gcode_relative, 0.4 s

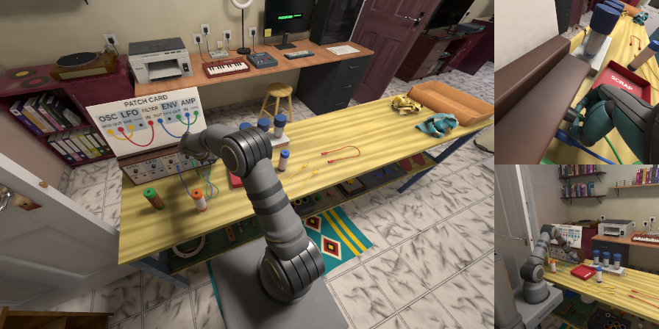R 576 90 44, 38 25 -89, -3 -96 -29, 0, tips 13 30 89, 16 48 91, 5 37 53. Base. Camera 8 130 669, 59 -24 -77, -37 -93 0

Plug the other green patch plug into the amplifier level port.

G91 G1 X-6.4 Y-1.0 Z1.6 A0.0 B0.0 C0.0 S0.9
M100 (thumb) -4.5 -19.0 9.7
M100 (index) -3.1 18.8 12.1
